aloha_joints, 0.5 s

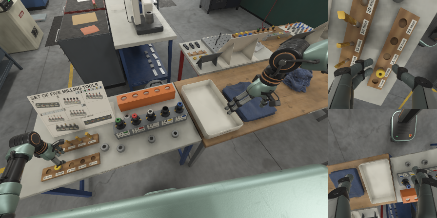R joints -17 117 123 -77 61 123, 394 -394 421, 0 0 -100, 0 100 0, 126, tips 0 -75 146, 12 74 147, -12 74 147. L joints 4 37 72 38 -80 18, 418 508 109, 0 0 -100, -88 -48 0, 41, tips 0 29 145, 12 -28 147, -12 -28 147. Torso joints 924. Base. Camera 124 -11 875, 56 -9 -82, -16 -99 0
[0.075, 0.654, 1.257, 0.668, -1.394, 0.312, 0.32, 0.000, 0.029, 0.145, 0.012, -0.028, 0.147, -0.012, -0.028, 0.147, -0.302, 2.038, 2.139, -1.337, 1.066, 2.151, 1.00, 0.000, -0.075, 0.146, 0.012, 0.074, 0.147, -0.012, 0.074, 0.147, 0.924, 0.000, 0.000, 0.000]

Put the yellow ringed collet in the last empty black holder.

[0.073, 0.708, 1.067, 0.751, -1.262, 0.168, 0.32, 0.000, 0.030, 0.145, 0.012, -0.029, 0.146, -0.012, -0.028, 0.147, -0.304, 2.040, 2.139, -1.336, 1.064, 2.151, 1.00, 0.000, -0.075, 0.146, 0.012, 0.074, 0.147, -0.012, 0.074, 0.147, 0.924, 0.000, 0.000, 0.000]
